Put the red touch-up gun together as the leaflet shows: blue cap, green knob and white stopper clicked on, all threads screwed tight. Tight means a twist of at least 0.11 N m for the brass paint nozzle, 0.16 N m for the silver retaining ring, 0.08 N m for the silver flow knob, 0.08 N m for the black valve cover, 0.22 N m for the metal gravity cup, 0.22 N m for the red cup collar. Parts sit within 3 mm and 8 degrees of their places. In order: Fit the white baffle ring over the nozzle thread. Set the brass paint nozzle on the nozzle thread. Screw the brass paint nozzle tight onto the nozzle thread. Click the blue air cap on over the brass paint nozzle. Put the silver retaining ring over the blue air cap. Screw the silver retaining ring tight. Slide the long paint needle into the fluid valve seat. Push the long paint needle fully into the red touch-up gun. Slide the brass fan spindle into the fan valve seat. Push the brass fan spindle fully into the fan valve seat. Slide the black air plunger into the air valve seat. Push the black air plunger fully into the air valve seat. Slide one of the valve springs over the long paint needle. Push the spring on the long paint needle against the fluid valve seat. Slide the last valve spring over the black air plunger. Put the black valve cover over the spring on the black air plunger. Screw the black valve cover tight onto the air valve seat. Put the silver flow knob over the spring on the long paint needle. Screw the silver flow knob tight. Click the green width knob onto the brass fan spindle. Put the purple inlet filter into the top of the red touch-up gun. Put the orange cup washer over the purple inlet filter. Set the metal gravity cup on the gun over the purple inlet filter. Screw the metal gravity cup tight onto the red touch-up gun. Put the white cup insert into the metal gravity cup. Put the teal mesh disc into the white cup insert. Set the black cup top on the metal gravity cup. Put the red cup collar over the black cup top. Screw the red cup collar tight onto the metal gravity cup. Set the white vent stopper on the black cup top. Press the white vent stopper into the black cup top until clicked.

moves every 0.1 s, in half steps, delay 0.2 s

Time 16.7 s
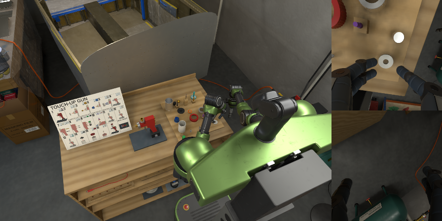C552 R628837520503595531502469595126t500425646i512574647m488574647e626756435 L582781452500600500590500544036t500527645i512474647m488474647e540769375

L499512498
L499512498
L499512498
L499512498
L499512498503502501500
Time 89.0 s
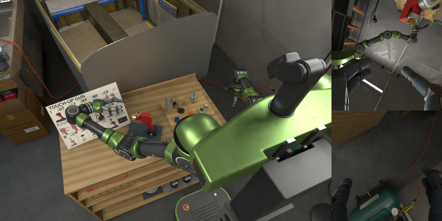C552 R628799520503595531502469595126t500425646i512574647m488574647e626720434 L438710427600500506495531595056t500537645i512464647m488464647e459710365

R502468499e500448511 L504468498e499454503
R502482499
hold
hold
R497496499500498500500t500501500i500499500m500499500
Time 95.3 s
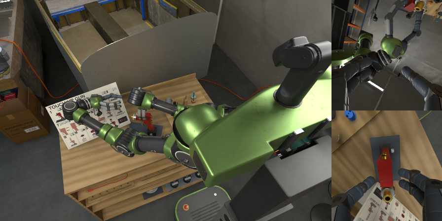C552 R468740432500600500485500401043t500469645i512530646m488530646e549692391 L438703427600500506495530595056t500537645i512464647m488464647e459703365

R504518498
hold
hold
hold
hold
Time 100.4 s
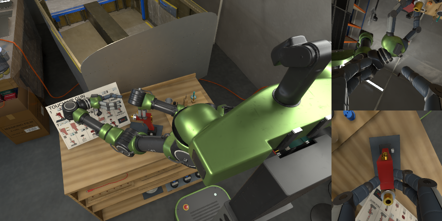C552 R468740432500600500485500401019t500481644i512518647m488518647e549693391 L438703428600500505495531595056t500537645i512464647m488464647e460703365

Rt500498499i500503500m500503500
R503500497t500498499i500504500m500504500
Rt500494500i500510500m500510500
R504494498t500490500i500511500m500511500
R506484499t500490501
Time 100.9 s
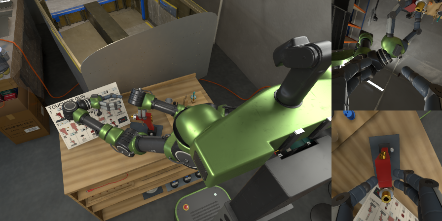C552 R467739432499600500485500401030t500474645i512522647m488522647e549692391 L438703427600500506495531595056t500537645i512464647m488464647e459703365

R506470499t500496501
R506462499
R504458498t500502500
R504460498
R504470498
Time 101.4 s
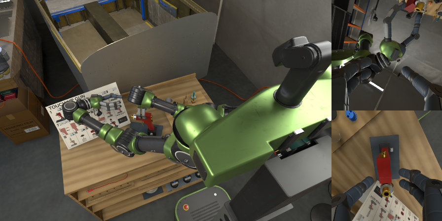C552 R468734432500600500485500401046t500467646i512531647m488531647e548692391 L438703427600500505495530595056t500537645i512464647m488464647e459703365

hold
hold
hold
hold
R504472498 L507492506489498494500t500508500i500492500m500492500
R506446504 L511490515475494489500t500517500i500483500m500484500
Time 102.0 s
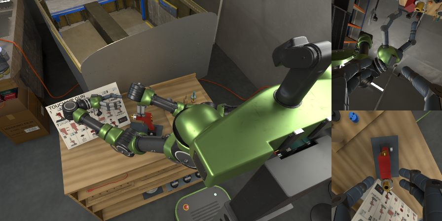C552 R468731432500600500485500401046t500468646i512531647m488531647e548691392 L438703427600500505495530595056t500537645i512464647m488464647e459703365

R517418523493500499500 L516484530460490485500t500524500i500476500m500476500
R530406548486498498500 L521482541449486483500t500526500i500474500m500474500
R540396574480498500500 L523480556440482483500t500520500i500481500m500480500
R539390592480496505500 L526482567433478482500t500515499i500485499m500485499
R524378592485498511500 L523484575431472483500m500492499
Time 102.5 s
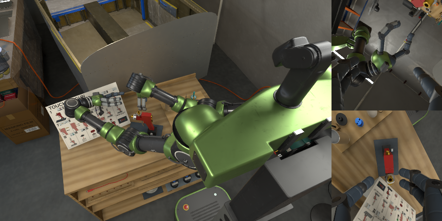C552 R471716438501600494486494401046t500468646i512531647m488531647e547686397 L441701434599493514493556583115t500567646i512434647m488434648e461703367

R504366582495500518500 L520486579431468483500t500504500
R481356555506504524500 L515488579432464485500
R462352532514508527500 L513492578434460484500
R449350509518510531500 L507494576436456485500
R443352495521512532500 L502498574441452485500
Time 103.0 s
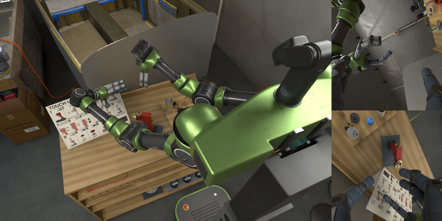C552 R470689454488599491486489402046t500468646i512531647m488531647e545671408 L444698451592494539488589543126t500575646i512426646m488426646e464703372

R442352482521512532500 L495502572443448486500
R442354473521512532500 L489506568445444485500
R445354465521512532500 L482508563449442483500
R450356461521512532500 L476510554451440483500
R461364461518510531500 L471512548455438483500
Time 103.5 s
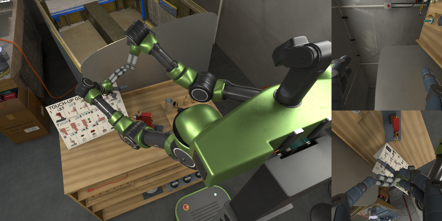C552 R457658452466594507479500402046t500468646i512531647m488531647e539655404 L441700467571507570491600499126t500575646i512426646m488426646e468704375

R471378465515508528500 L466514541457436482500
R484398474511506524500 L463514534460434483500
R493416484508504518500 L459516527461432482500
R499446494 L455518518466430482500
R503472497502502505500 L454520510468430482500
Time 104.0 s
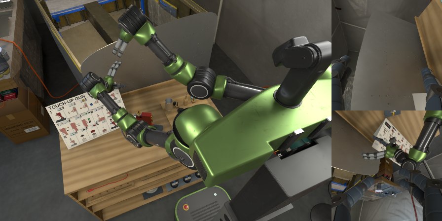C552 R449634445450584519473505404046t500468646i512531647m488531647e536643398 L433703476536526590512594468126t500575646i512426646m488426646e471705378

L452520500471430480500
L452520491473428479500
L452522482475428478500
L454522477475426478500
L457524469477426478500
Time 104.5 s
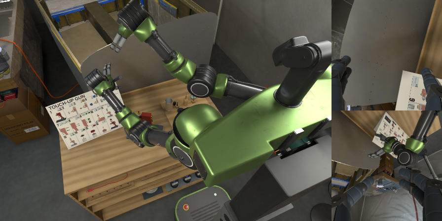C552 R449631445448583520472506404046t500468646i512531647m488531647e536641397 L421709477494544590544582463126t500575646i512426646m488426646e474707378

L461526463479426477500
L466530454480426476500
L468530448480428476500
L475532443483426477500
L479532439483426477500
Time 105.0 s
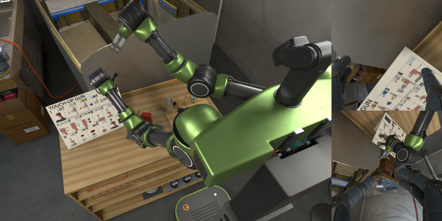C552 R449631445448583520472506404046t500468646i512531647m488531647e536641397 L412715468460561569572567482126t500575646i512426646m488426646e476709378

L487536436484426474500
L492538433484426474500
L500538432486428473500
L507540431486428473500
L514542433486428473500
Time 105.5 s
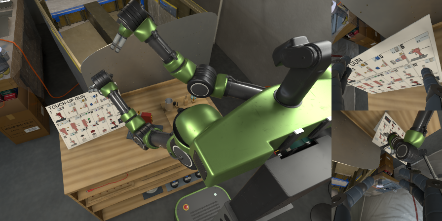C552 R449631445448583520472506404046t500468646i512531647m488531647e536641397 L408724455445576534583553517126t500575646i512426646m488426646e478711377

L520546432485426472500
L530548434487426471500
L535550436487426471500
L543552439487428471500
L547556444486428469500
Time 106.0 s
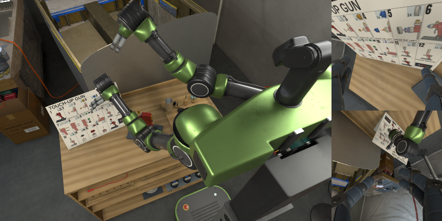C552 R449631445448583520472506404046t500468646i512531647m488531647e536641397 L412734440453588499573540555126t500575646i512426646m488426646e480714375

L554560450486430469500
L562564457485430467500
L569572467483432468500
L574580480483436468500
L569584498488448473500
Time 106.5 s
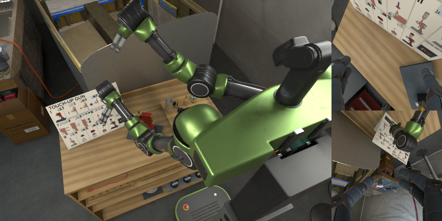C552 R449631445448583520472506404046t500468646i512531647m488531647e536641397 L423747429483594472546533582126t500575646i512426646m488426646e482717372

L562584512491462480500
L549576522495478489500
L538566527
L530558528
L526552528
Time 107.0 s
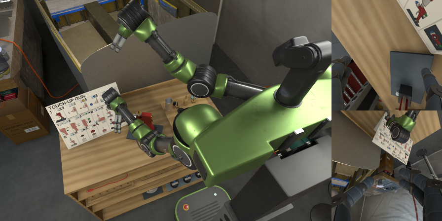C552 R449631445448583520472506404046t500468646i512531647m488531647e536641397 L435764431504593463527535590126t500575646i512426646m488426646e486719372

L524550529
L523548527
L522544525
L519536518
L512522512
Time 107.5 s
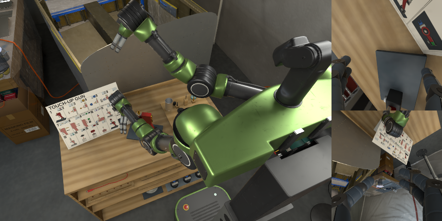C552 R449631445448583520472506404046t500468646i512531647m488531647e536641397 L440776438504593463527535590126t500575646i512426646m488426646e487718375

hold
L504500500
hold
hold
hold
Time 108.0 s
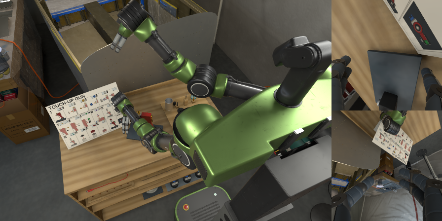C552 R449631445448583520472506404046t500468646i512531647m488531647e536641397 L441779439504593463527534590126t500575646i512426646m488426646e488718375

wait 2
L503500501
L503502503502500499500
L504506505
L503508503
L502508499
L504508498
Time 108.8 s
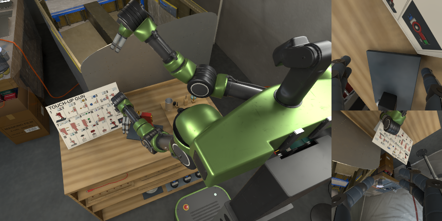C552 R449631445448583520472506404046t500468646i512531647m488531647e536641397 L441779440505593464527534590126t500575646i512426646m488426646e488717376

L503508497
L504508498
L504508498
L502506499
L502504499
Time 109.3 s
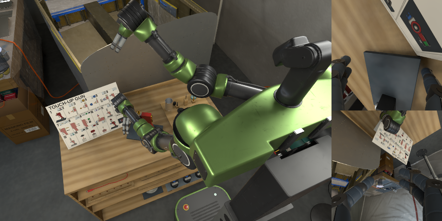C552 R449631445448583520472506404046t500468646i512531647m488531647e536641397 L441782440505593464527533590126t500575646i512426646m488426646e487717376

hold
hold
hold
L503498497
L504498494
L502498490
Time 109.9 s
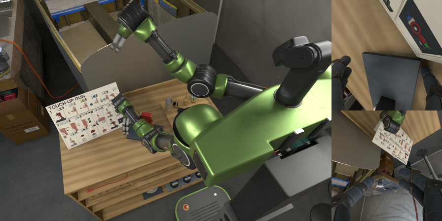C552 R449631445448583520472506404046t500468646i512531647m488531647e536641397 L441783440505593464527533590126t500575646i512426646m488426646e487717376

L501496488500498500500
L499496487
L498496486500496500500
L497498484500496500500
L496498482500494500500
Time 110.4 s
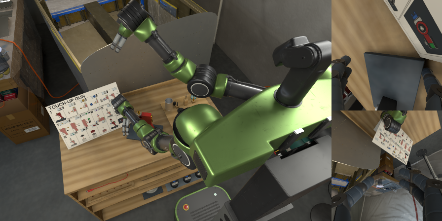C552 R449631445448583520472506404046t500468646i512531647m488531647e536641397 L441783438505593464526533590126t500577645i512426646m488426646e488718374

L496498482
L495498480499496503500t500494502
L497498479499496503500t500492503
L496498477498494501500t500489505
L495498478498494501500t500486506
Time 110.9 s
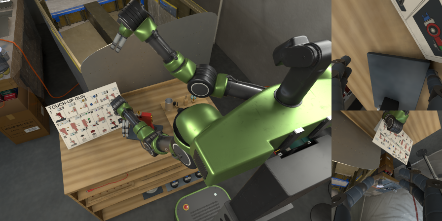C552 R449631446448583520472505404046t500468646i512531647m488531647e536641397 L441783436506593465524533591126t500584641i512426646m488426646e488720372

L494498476498494501500t500483508
L493498475t500480509
L495498474498494501500t500478509
L496498471498494501500t500476510
L496498471498494501500t500475510
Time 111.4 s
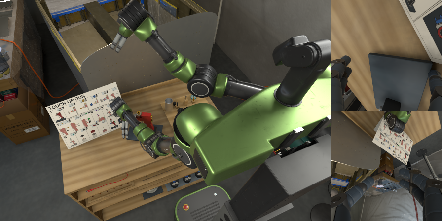C552 R449631446448583520472505404046t500468646i512531647m488531647e536641397 L440783433507593465521533592126t500585641i512426646m488426646e489721370

L498498470498494501500t500474510
L499498472t500473509
L499498472498496501500t500474509
L499498472498496501500t500474508
L501498473497496499500
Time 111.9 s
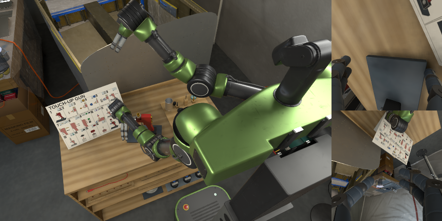C552 R449631446448583520472505404046t500468646i512531647m488531647e536641397 L439783430508594466518532593126t500577645i512426646m488426646e489723368

L501498473496496500500t500477507
L502498475
hold
Lt500481505
Lt500482505
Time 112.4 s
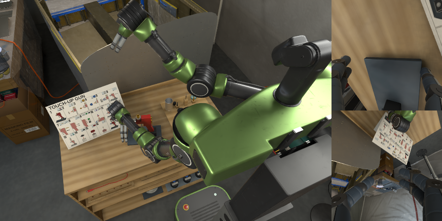C552 R449631446448583520472505404046t500468646i512531647m488531647e536641397 L438782427509593466515533593126t500572647i512426646m488426646e490724366

L505500487t500483504
Lt500485504
Lt500486504
Lt500488503
Lt500489503
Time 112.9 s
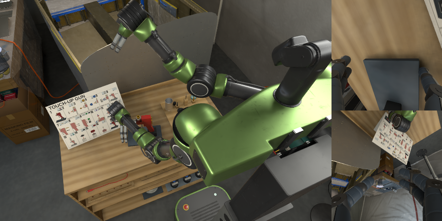C552 R449631445448583520472506404046t500468646i512531647m488531647e536641397 L438783427509593465514533593126t500570647i512426646m488426646e490724365

L505498487499500498500t500490503
L504498480499498498500t500491503
L505498478497496499500t500492503
L506498475t500491503
L506498475498498501500t500490504
L506500473497498499500
L506500473497496499500
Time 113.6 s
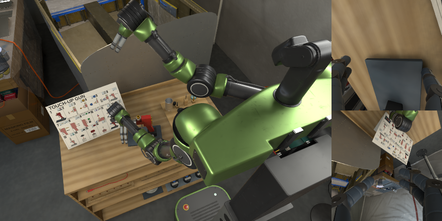C552 R449631446448583520472505404046t500468646i512531647m488531647e536641397 L438782425510593466512533594126t500576645i512426646m488426646e491725364

L506500473497496499500t500485505
L506500473497496499500t500483506
L506500473t500481506
L506500473497498499500t500480507
L507500473497498499500t500480507
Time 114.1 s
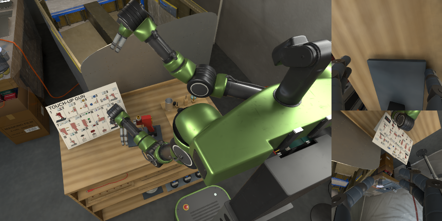C552 R449631446448583520472505404046t500468646i512531647m488531647e536641397 L438782422511594466509533594126t500580643i512426646m488426646e492726361

L507498473497496499500t500479507
L509498472
L510498474497498499500t500478507
L510498474497498499500t500478507
L510500474497498499500t500478507
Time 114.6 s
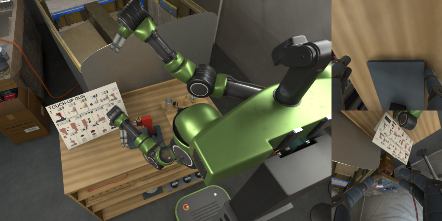C552 R449631446448583520472505404046t500468646i512531647m488531647e536641397 L438782419512594467505533594126t500578644i512426646m488426646e493728359

L510500474497498499500t500479507
L510498474497498499500
hold
L508500488
L505500496
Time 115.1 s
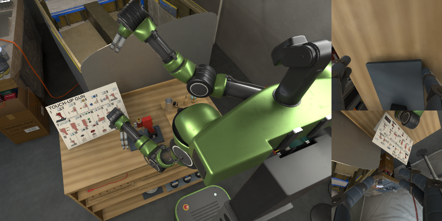C552 R449631446448583520472505404046t500468646i512531647m488531647e536642397 L439782416513594467502533594126t500574646i512426646m488426646e495729357

L504500500t500483505
L504496500
L504490498t500487504
L504486494t500489503
L504482494499502498500t500491503
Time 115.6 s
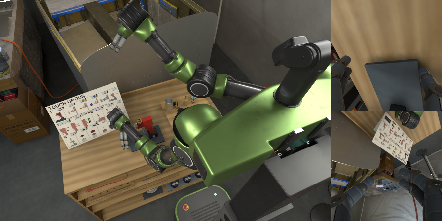C552 R449631445448583520472506404046t500468646i512531647m488531647e536641397 L439782416513593467502533594126t500569648i512426646m488426646e494728358

L506482493t500492502
L506484493t500495501
L505490496t500499500
Lt500509497
L501496502t500511496
